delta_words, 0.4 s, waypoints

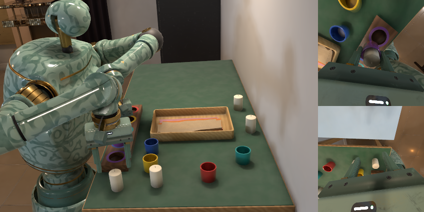R -157 500 701, -1 100 -1, -98 -1 -20, 64. L -185 573 975, 0 100 1, -96 0 -28, 49. Base. Camera 1467, -3 44 90, 100 8 0

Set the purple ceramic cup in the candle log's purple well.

R right 0 L left 6 down 16 near 25 tipaway 0 close 6 B500500500
